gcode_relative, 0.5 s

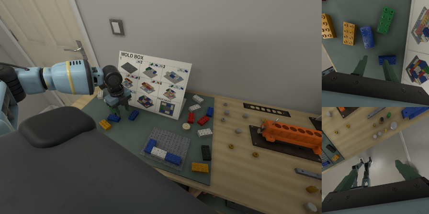R 368 -330 332, 0 0 -100, 0 -100 0, 110. L 399 454 79, 0 -1 -100, 99 -13 0, 44. Base. Head 33 45. Camera 128 44 565, 59 38 -71, 54 -84 0

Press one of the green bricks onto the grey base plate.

T2 G91 G1 X15.5 Y92.2 Z0.5 A0.0 B-0.3 C-4.8 S44.3
